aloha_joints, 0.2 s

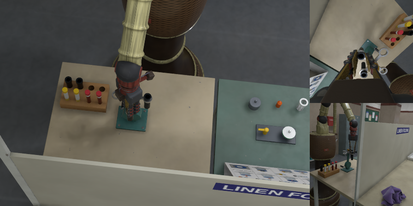R joints -15 26 33 81 1 39 42, 623 159 231, 0 1 -100, -48 -88 -1, 26. Torso joints 411. Camera 1308 532 1908, -40 -16 -90, -45 89 4
[-0.253, 0.446, 0.582, 1.422, 0.021, 0.682, 0.738, 0.20, 0.411]

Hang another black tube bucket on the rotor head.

[-0.253, 0.446, 0.582, 1.421, 0.016, 0.683, 0.741, 0.27, 0.411]
